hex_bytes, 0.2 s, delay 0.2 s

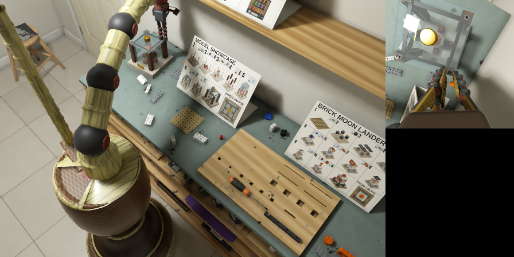R -166 1109 1430, 0 100 0, 28 0 96, 15. Base. Camera 1298, -1 81 59, 100 1 0

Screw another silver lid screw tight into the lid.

80582281680980B24CFFF800800800
